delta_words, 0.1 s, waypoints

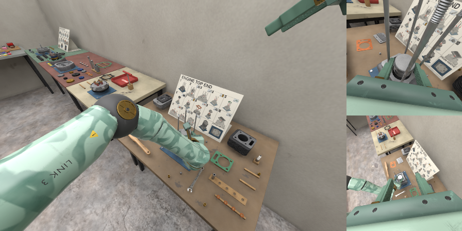R 233 40 339, -41 70 58, 81 -1 59, 59. L 64 490 419, -6 48 87, 100 2 6, 52. Base. Head 0 41. Camera 641, 0 66 75, 100 0 0

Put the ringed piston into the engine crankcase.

R left 4 down 46 near 7 tipnear 1 ccw 3 tipright 1 close 5 L right 1 tipaway 0 open 3 B500500500 E498500
